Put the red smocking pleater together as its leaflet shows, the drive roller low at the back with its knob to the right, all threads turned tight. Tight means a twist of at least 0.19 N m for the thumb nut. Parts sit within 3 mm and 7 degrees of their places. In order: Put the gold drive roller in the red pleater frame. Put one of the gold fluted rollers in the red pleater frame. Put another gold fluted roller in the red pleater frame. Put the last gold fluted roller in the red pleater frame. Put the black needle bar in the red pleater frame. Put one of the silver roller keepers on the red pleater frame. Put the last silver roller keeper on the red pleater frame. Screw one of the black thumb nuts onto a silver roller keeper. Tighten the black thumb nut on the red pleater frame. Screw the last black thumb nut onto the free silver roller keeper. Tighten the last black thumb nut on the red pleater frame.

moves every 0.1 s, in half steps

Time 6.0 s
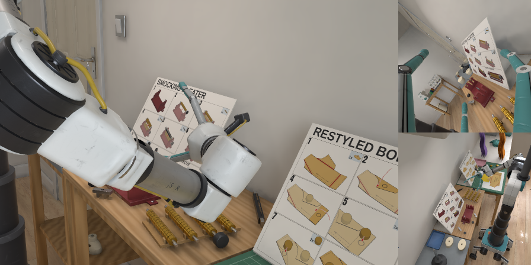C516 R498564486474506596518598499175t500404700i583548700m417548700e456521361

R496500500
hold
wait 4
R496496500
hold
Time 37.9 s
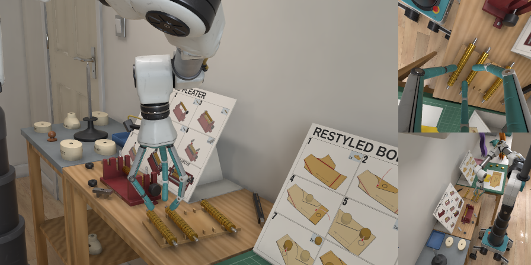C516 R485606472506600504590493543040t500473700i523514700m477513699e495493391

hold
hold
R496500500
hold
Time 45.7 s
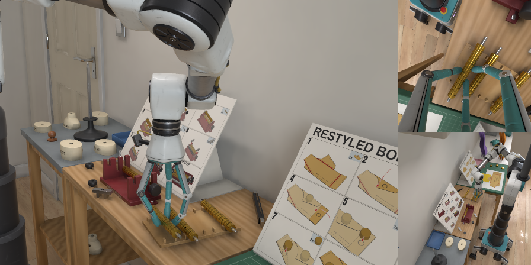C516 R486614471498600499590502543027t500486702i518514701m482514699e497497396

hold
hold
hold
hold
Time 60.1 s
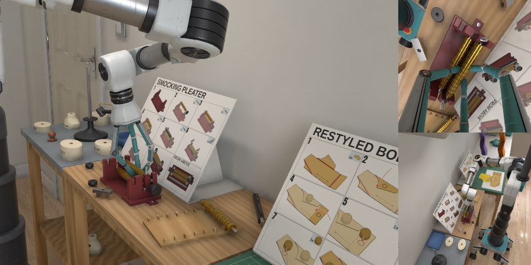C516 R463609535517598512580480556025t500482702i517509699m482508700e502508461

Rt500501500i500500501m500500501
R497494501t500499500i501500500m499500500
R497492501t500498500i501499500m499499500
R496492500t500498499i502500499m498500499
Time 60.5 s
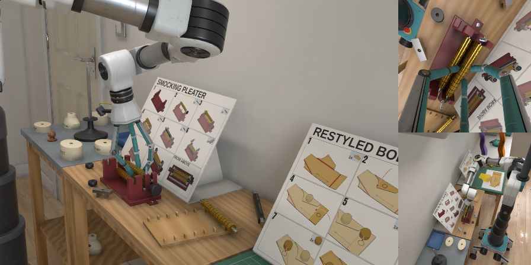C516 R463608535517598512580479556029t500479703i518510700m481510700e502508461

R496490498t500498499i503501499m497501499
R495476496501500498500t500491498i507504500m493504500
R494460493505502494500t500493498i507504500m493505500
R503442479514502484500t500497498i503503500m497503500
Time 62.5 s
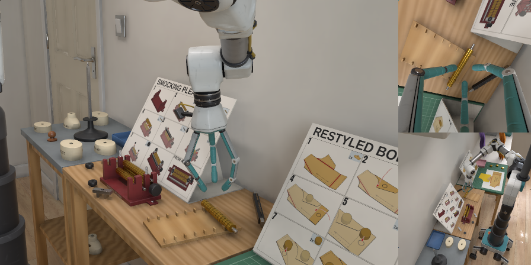C516 R515601490508599508589489544041t500473700i523513699m477513699e503486407

R527540484480502524500
R512528492
hold
hold
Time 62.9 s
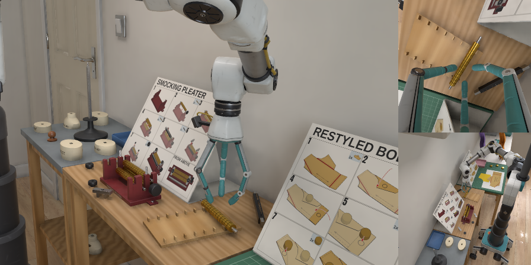C516 R518607487497600499590503544041t500473700i523513699m477513699e504489413

hold
hold
hold
R497512503t500502500i498499500m502499500e502506510
R496528505497500501500t500508498i491495498m509495498e503514517
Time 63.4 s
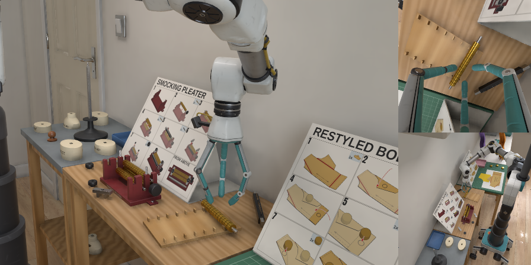C516 R518608487498600499590502544040t500474700i522513699m477513699e504489413

R496542505t500502499i498499499m502499499e503522521
R496546505t500499500i501501500m499500500
R497540501501502498500t500497501i504502501
R496532500i502501501
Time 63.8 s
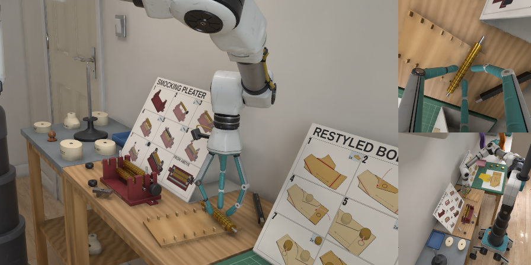C516 R518616487497600498590504543035t500476699i520512699m479512699e505493417

R497516501
hold
R497500501
hold
hold
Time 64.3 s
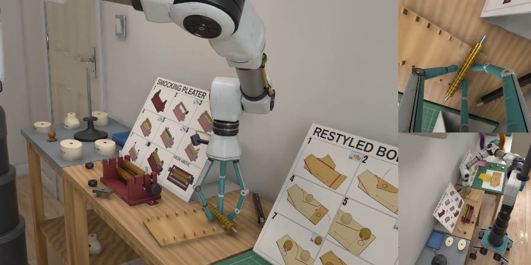C516 R518618487498600499590503543036t500476699i521512699m479512699e505495417

Rt500512500i502501500m504498500
Ri495497500
Rt500513499i491495500
Rt500515498i489493501m502498501
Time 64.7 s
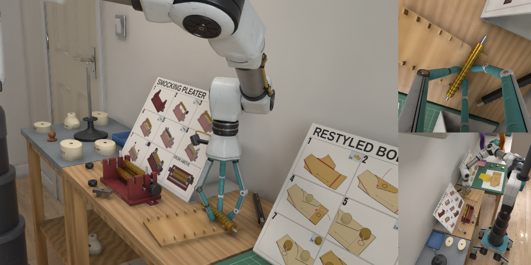C516 R518618487497600499590503543028t500482701i518511700m482511699e505495417

Rt500515498i489492500m503497501
Rm504495500
Rt500514496i492491497m505493499
Ri496491496m505492497
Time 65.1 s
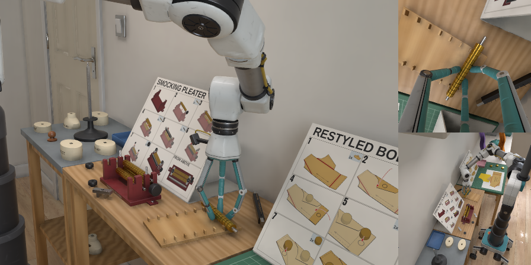C516 R518618488498600499590503543024t500483702i515511701m483511701e505495417

Ri502493497m505492496
hold
hold
hold
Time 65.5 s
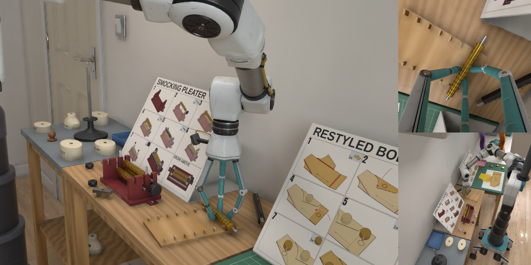C516 R518618487497600498590503543024t500483702i517511700m484511699e505495417

R500498500
hold
R500496500
R500494500
R499492502
R499488502
R494472504502498495500
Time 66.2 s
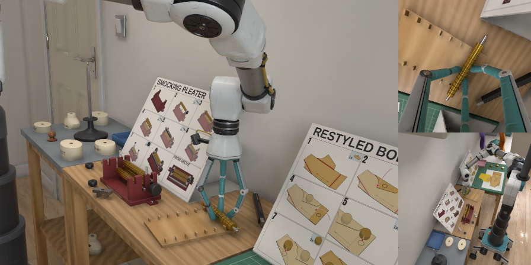C516 R518618487497600498590503543024t500484702i517511700m484511699e505494417

R488454508507498490500
R471436515514498480500
R456426524520498472500i500499500m498498501
R438428535524496467500m496497501
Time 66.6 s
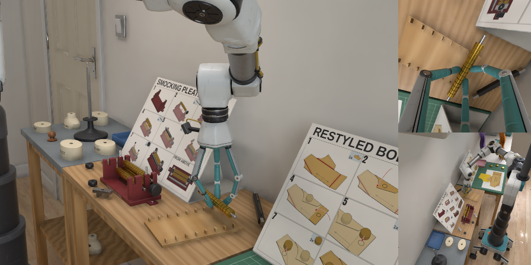C516 R515608490508599506589490544025t500484702i517511700m484512699e504488411

R428438542523494464500i501497500m495494501
R419448547523494464500i502493499m496490499
R414454553523494464500i503489498m497487498
R407458559523494464500i504485498m500486497
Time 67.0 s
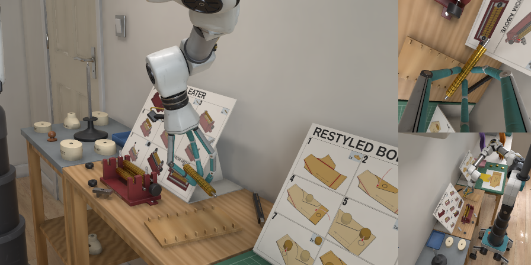C516 R503599499529593521583464543026t500485702i516513699m480511700e504486410

R401462562522494462500e517540569
R394466568521496463500e516558604
R391470571518496466500e513568629
R389476575514496474500
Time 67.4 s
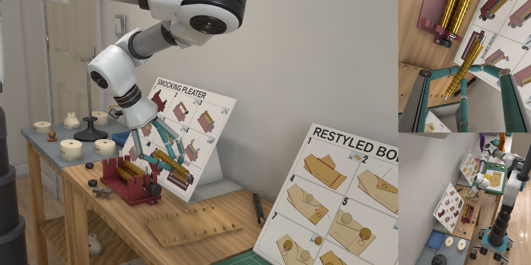C516 R486592511548581534571442540026t500481703i518508699m482508699e506495428

R389482575508494477500
R389492575503496484500e474550682
R392504572501496489500e457518700
R407522565499496493500e451496684
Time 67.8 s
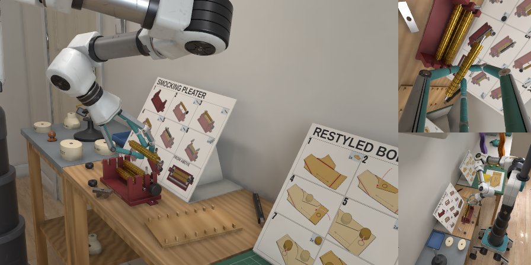C516 R467590525555574538563433539026t500481703i518507699m482507699e502506461

R428538553495496496500e450490649
R455548530e462490597
R480546511e478498549
R496530500
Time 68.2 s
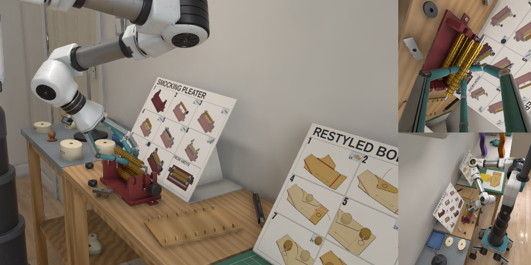C516 R458598532556573538560432542026t500481703i518507699m482507699e494505483

R499512497499500502500
hold
hold
hold
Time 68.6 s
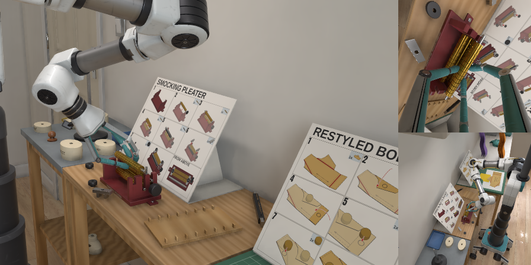C516 R458600531556574537561433542026t500481703i518507699m482507699e494505483

R497508503
R498518504497498501500
R497528503
R497528503
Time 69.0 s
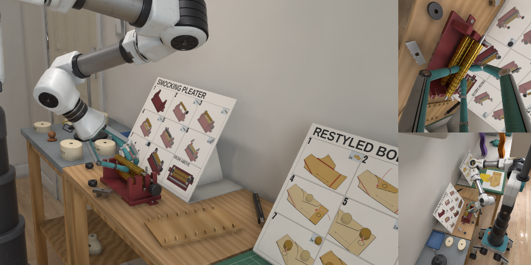C516 R458603532555575537561433543026t500481703i518507699m482507699e493507483

R496526500
R496520500
R496512500
Ri499503501m502503501
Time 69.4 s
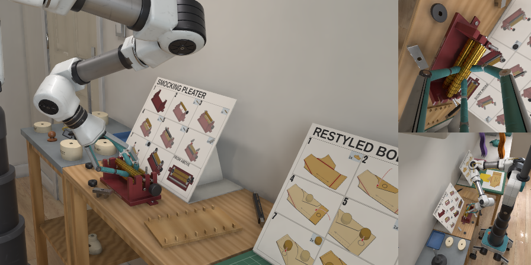C516 R458607532555575537561433543026t500483702i518510699m482510699e492509483

R499506502i498502501m503503501
R501504503i498499501m503500501
Ri498493500m504494500
Ri498488499m504490499
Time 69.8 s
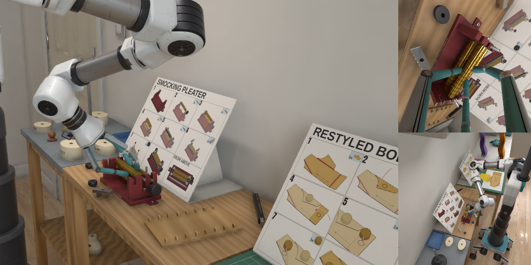C516 R457608531555575537561434543027t500487701i517515701m482515701e492510483

Ri498484497m505486497
hold
Ri500494498m500494498
R503504503t500510497m500494498
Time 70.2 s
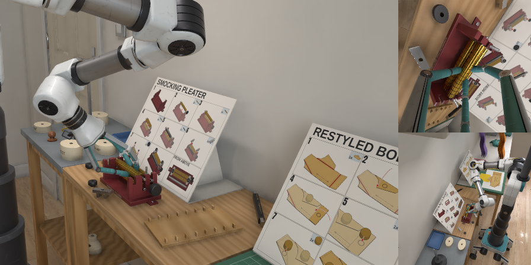C516 R457608531555575537561434543025t500486701i518513700m483513700e492509483

Rt500504499i500497499m500497499
R501500503t500499501i500499501m500499501
Rt500498501i501499501m499499501
R499498502t500497500i502499500m498500500
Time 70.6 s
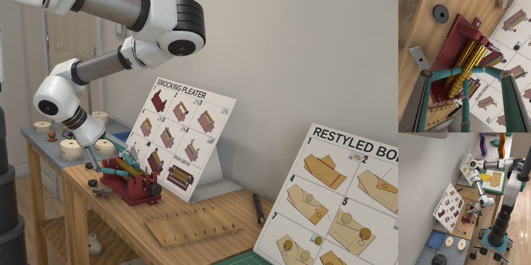C516 R457608531555575537561434543027t500486701i518514700m482514700e492509483

R497498501t500496500i503500500
R496496498t500494500i505501500m496501500
R488484492t500488499i508503500m492503500
R476466480503502499500t500489498i506502500m494501500
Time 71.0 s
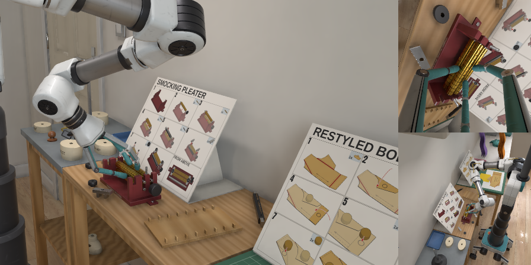C516 R457607531555575537561434543040t500477701i523515700m477515700e492509483

R482450463504504500500t500495498i502499499m498499499
R503440444507508503500t500502499i498498499m502498499e526462472
R543440436508510506500i497498500m503498500e541422453
R576446436509514509500e554402419
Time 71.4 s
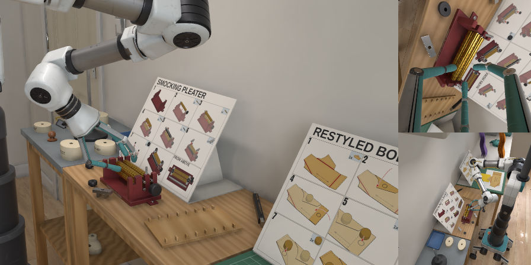C516 R457597522555574538564433538043t500473699i524514699m476514699e496503480

R600458445508516510500m501499500e559400382
R612470452507516514500e555412341
R619480460506516516500e542418326
R622486468504518520500
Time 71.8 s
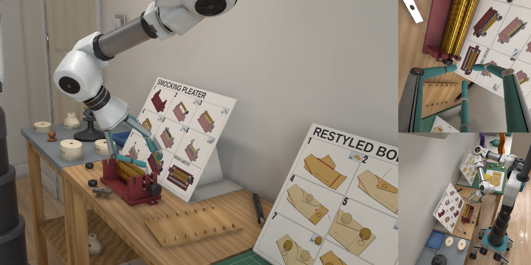C516 R477592513552577536573437528041t500473699i523514700m477513699e506486455

R624492473501520522500
R625496478499520526500e497444349
R626500480496520529500e489472356
R629502482495520531500e484498372
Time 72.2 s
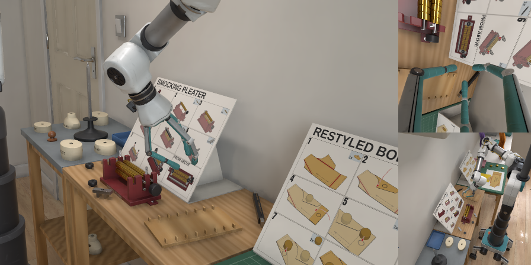C516 R499592508544585530584449519041t500473699i523514700m477513699e507476428

R630508485492520532500e485504412
R628514488492520532500e490512449
R629520493489520533500e497530477
R626524494488520532500e502540501
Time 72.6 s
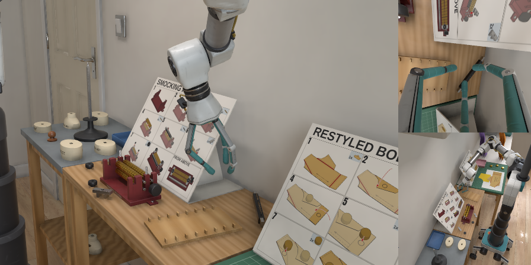C516 R522595505530594519594468510041t500473699i523514700m477513699e505477418

R617538494486518531500
R603548496487516529500
R574552501487512523500
R544550500491508516500
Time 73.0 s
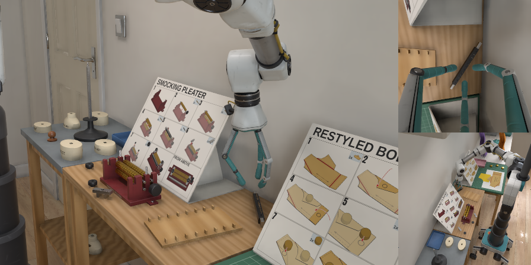C516 R541604503513599508599487501041t500473699i523514700m477513699e507487425

R517534501494504508500
R504516502
hold
hold
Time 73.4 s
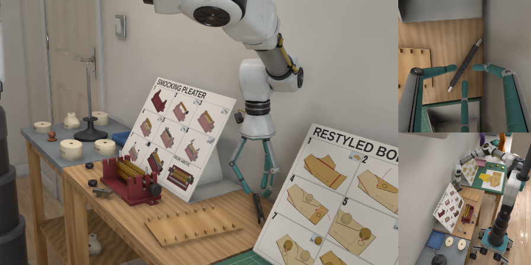C516 R543609504509599505600491500041t500473699i523514700m477513699e507491429

hold
R501512498501502498500t500503500i497498499m502499500
R503526497501504498500t500505499i492495498m508496498
R503542499500504500500t500501500i498499500m502499500
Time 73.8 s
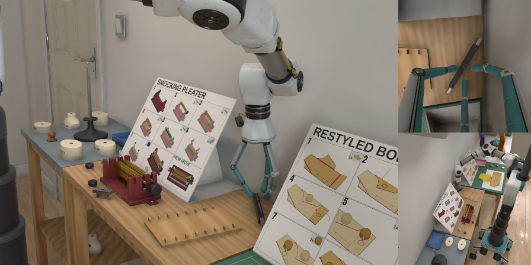C516 R544612503509599505600491498031t500477699i518511699m482511698e507492429

R502546501500504500500t500505499i494497498m506496498
R500542500t500499501i503501501m497501501
R498532499i503501501
R497516501
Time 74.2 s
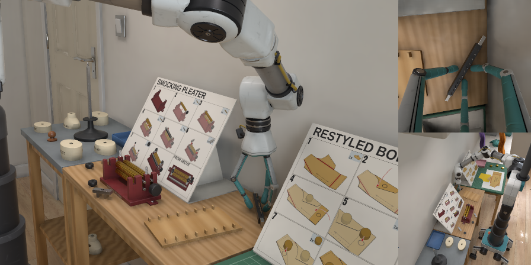C516 R544619503509599505600491497034t500476700i520511699m480511699e506497431

R497506501
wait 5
R497496501
hold
hold
Rt500515498i493496500m507496500
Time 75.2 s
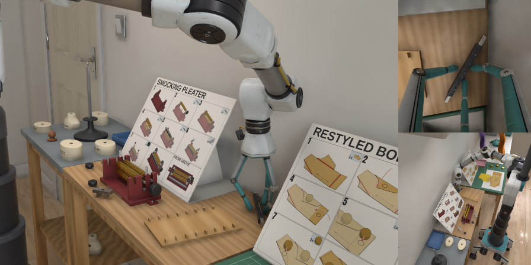C516 R544620503509599505600491497035t500476700i521512700m480511699e506498432

hold
Rt500515498
Rt500515497i496497499m504497499
Rt500515497i494494498m506494499
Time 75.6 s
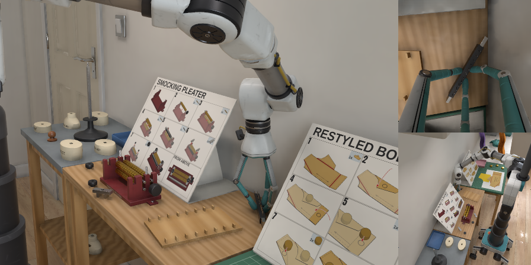C516 R544620503509599505600491497020t500489699i515511700m485512700e506498432

Ri492490497m507490498
Ri491486496m509485497
Ri490482495m509482495
Ri490479494m509479494
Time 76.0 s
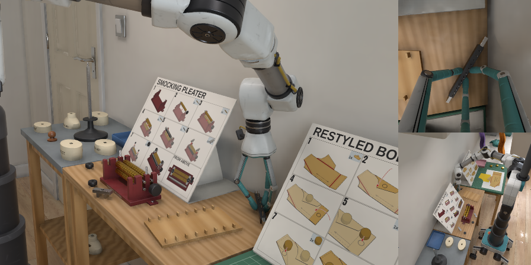C516 R545619503509599505600491497017t500488700i514510700m487510701e506498432

hold
hold
hold
R496498500
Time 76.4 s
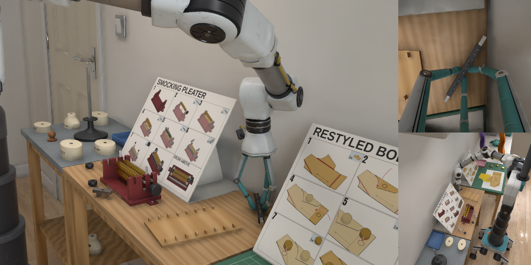C516 R545619503510599505600491497017t500485701i513506700m486506700e506498432

hold
R496494500
R496490498
R494476493503498497500
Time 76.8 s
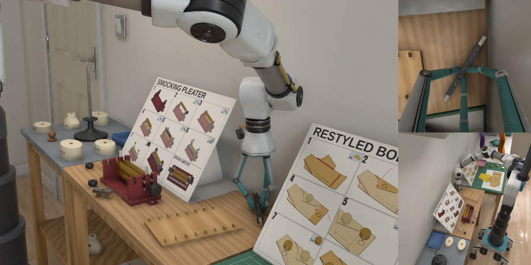C516 R544619503509599505600491497017t500484702i512505700m487505700e506497431

R490458482508496493500
R478442461514494484500
R463430446520490476500
R439424441522486471500e471436370
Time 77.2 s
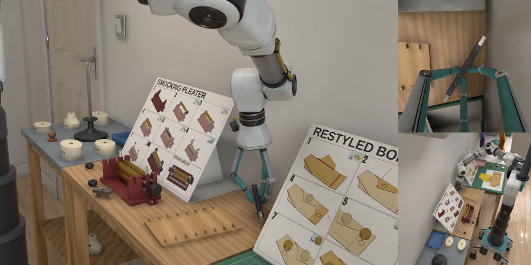C516 R542610498518598513598482500016t500484702i512505700m487505700e505490417

R417420451525482470500
R397426470522480471500
R383434491519480473500
R378444512513480475500
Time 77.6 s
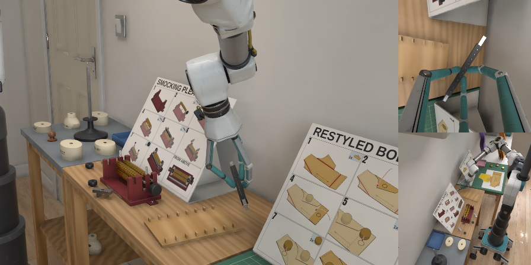C516 R527597492533590530593464507016t500483702i512505700m487505700e498482396

R377454527510480478500
R379464539504480482500
R380470546500482485500e518512537
R380478555493480490500
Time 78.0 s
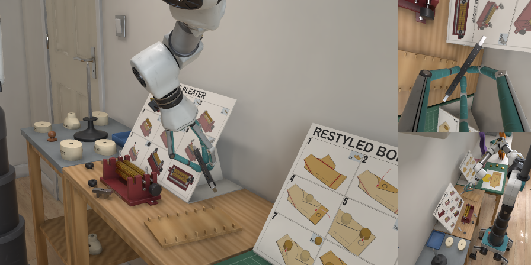C516 R506589498539584538586452516016t500483702i512505699m487504700e498484396

R382484560489480495500
R385490564484480501500
R386496567481480507500
R390500568477480512500e528504640
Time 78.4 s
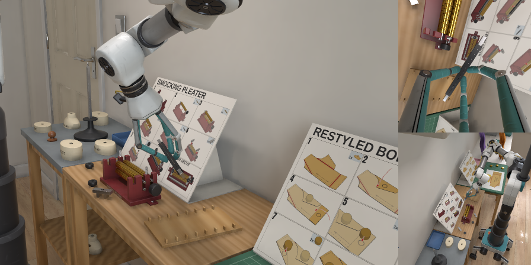C516 R485588509535586536583453530016t500483702i512505699m487504700e505487417

R392506572475480517500e520498643
R397514572472480522500
R401522571470482526500
R409530564472484527500
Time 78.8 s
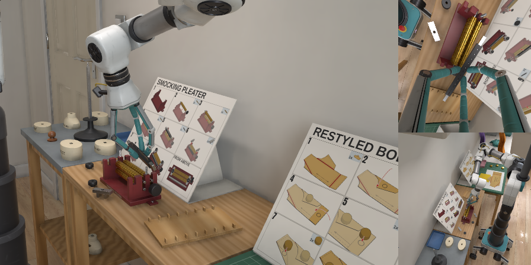C516 R465591520521595524583470547016t500483702i512505699m487504700e507488445

R421534556475486526500
R444538540481488522500
R464536525486492516500
R482524511493496510500
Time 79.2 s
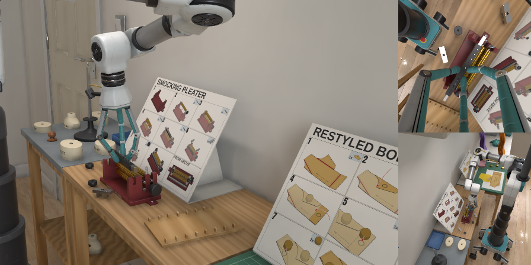C516 R453598528506599511582489556016t500483702i512505699m487504700e505493459

hold
R497502501
hold
hold
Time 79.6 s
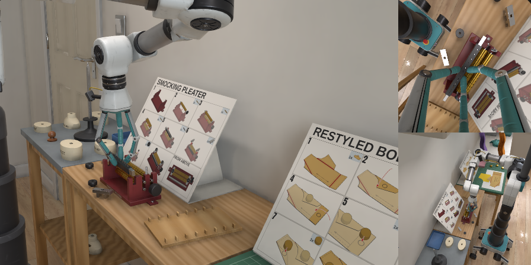C516 R452600528504599510582491557016t500483702i512505699m487504700e505495459

hold
hold
R499498502498498505500
R505500504494494517500
R508504506493494521500
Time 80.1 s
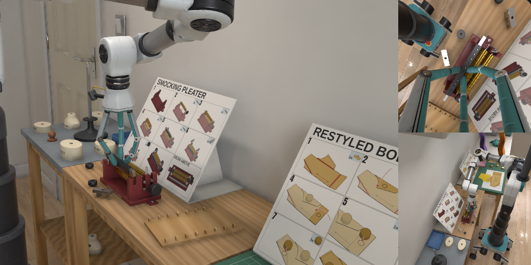C516 R453600528498600508581497559016t500483702i512505699m487504700e505495458

R506506505495496515500
R501508503
R497508503
R497510501
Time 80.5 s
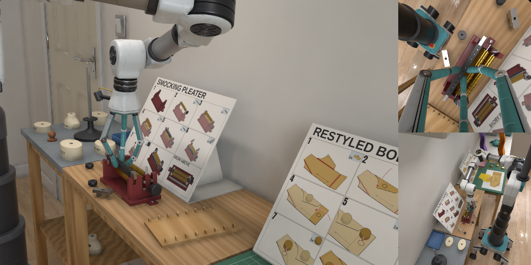C516 R453602529493600506580502560016t500483702i512505699m487504700e505497456

R497512501
R498512499
R497510501
R497510501
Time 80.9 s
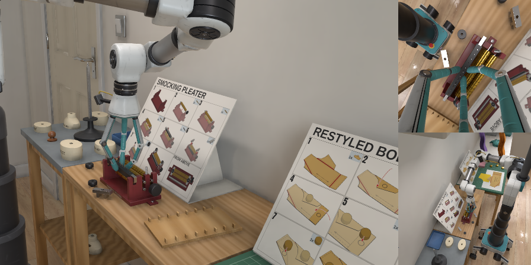C516 R453604529493600506580502559016t500483702i512505699m487504700e505498456

R497510501
R497510501
R497508501
R497506501
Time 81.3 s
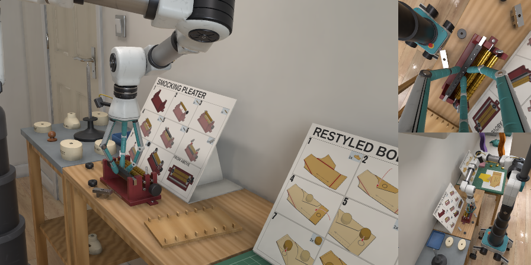C516 R453606529493600506580502560016t500483702i512505699m487504700e504500457

hold
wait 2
Rt500510497i501501500m500502500
R498496499t500499500i500500501m500500501
R498494499i501500500m499500500
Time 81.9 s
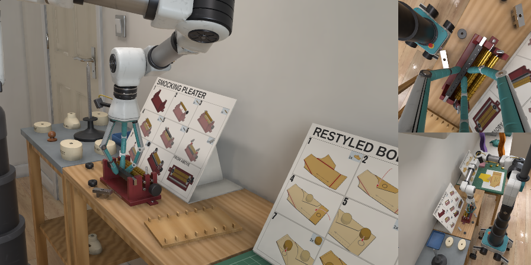C516 R453606528493600506580502560017t500484702i512507700m487507700e504500456

R499492502t500497500i501499499m498499499
R497482501500508500500t500498500i502500499m498500499
R498470499498518499500t500498500i503500500m497501500
R497464497497538501500t500494499i507504500m494504500
